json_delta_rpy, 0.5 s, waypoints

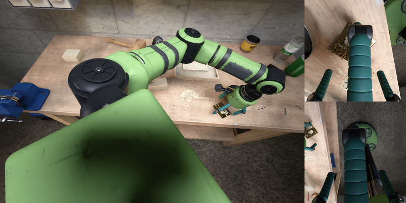R 409 -138 280, 0 0 -100, 0 -100 0, 102. L 501 79 30, -5 11 -99, -54 -84 -6, 102. Camera 84 55 549, 25 40 -88, 85 -53 0

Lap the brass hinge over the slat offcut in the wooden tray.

{"right": {"position": {"x": -0.1, "y": 0.0, "z": -0.1}}, "left": {"position": {"x": -7.8, "y": 1.7, "z": -1.6}, "rotation": {"roll": -5.7, "pitch": 5.4, "yaw": -9.2}}}
